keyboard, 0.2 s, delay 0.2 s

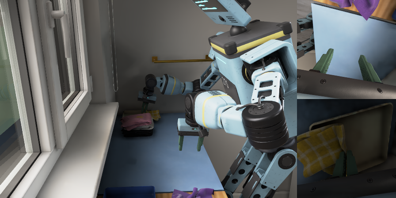R -46 595 1650, -24 96 13, -97 -23 -3, 4. L 147 504 967, -8 97 23, -100 -7 -2, 61. Base. Camera 1416, -1 30 95, 100 3 0

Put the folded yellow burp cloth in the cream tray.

R> a12 f2 w1 l2 z2
